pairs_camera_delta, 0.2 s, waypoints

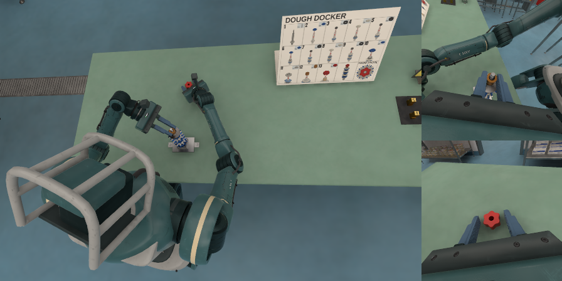R -106 -269 1222, -40 -48 78, 83 -55 8, 53. L -152 -39 963, 82 48 31, -42 88 -23, 20. Base. Camera 1074, -13 -30 -94

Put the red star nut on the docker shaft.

R: position x=+0 y=+0 z=+0 rotation rx=+0.1 ry=-0.1 rz=-0.3 | L: position x=+0 y=+0 z=+1 rotation rx=-0.1 ry=-0.3 rz=-0.2 grip=-20 | base forward=+0 left=+1 turn_left=+0.0
